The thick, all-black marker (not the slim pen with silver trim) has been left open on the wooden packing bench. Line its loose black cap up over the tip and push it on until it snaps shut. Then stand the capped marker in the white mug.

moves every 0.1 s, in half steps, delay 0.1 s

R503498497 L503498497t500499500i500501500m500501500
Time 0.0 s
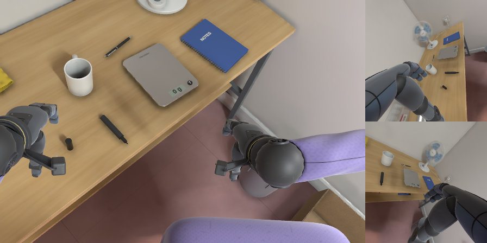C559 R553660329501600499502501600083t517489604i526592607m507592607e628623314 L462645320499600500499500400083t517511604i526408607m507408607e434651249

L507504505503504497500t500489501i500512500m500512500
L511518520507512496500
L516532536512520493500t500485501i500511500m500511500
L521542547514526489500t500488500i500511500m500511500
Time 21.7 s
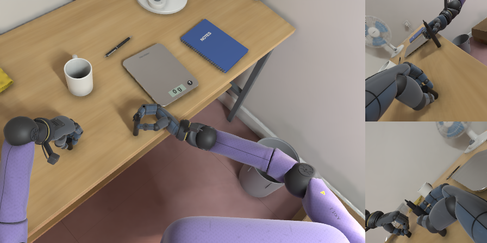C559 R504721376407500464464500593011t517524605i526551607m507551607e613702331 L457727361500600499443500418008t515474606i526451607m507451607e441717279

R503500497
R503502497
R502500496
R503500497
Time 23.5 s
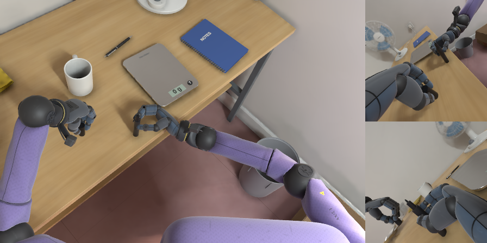C559 R504721376407500464464500593011t517524605i526551607m507551607e613703331 L471708366498600496448496415008t516474606i526451607m507451607e442708294

L588450528495488504500e537476579
L590450527495488504500e531458573
L587452527495488504500e532452567
L583456525497488503500t505479492i500514493m500508496e537452563
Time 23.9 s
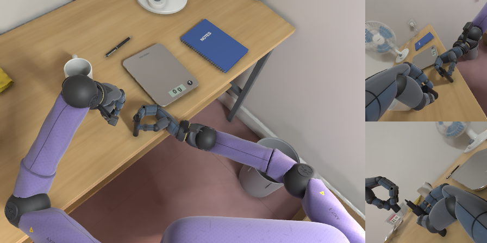C559 R504721376407500464464500593011t517524605i526551607m507551607e613703331 L490698372496600491457491410008t516474606i526451607m507451607e449699310

L576464523497490503500t505480493i500513494m500508497e537456555
L558482517497492503500e528468537
L539500509498494501500e518486522
L521504503e510498510
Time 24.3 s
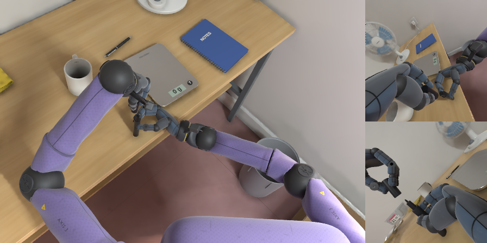C559 R504721376407500464464500593011t517524605i526551607m507551607e613703331 L502694377495599489463487408008t516474606i526450607m507450607e454692318

hold
hold
Rt502526490i500481489m500489494
L500498497502500499500
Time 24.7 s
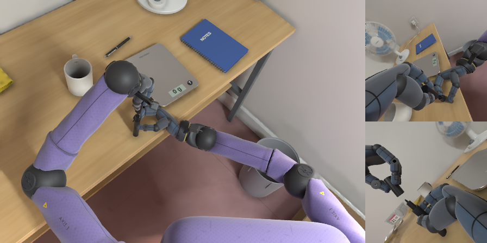C559 R504721376407500464464500593011t517524605i526551607m507551607e613703331 L503695377495599489463488408008t516474606i526450607m507451607e455692318

L501506494506500498500
L501514492512500498500
L501516492
L501516494
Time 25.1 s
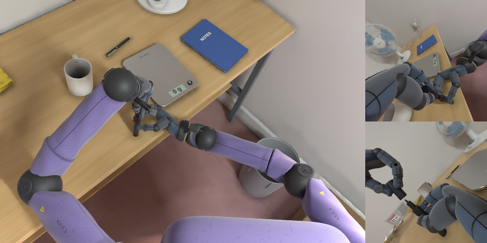C559 R504721376407500464464500593011t517524605i526551607m507551607e613703331 L503698376496600494463493407008t516474606i526450607m507451607e452695315

L503514497
L503508497
L499502493502500499500
L497500490506500498500
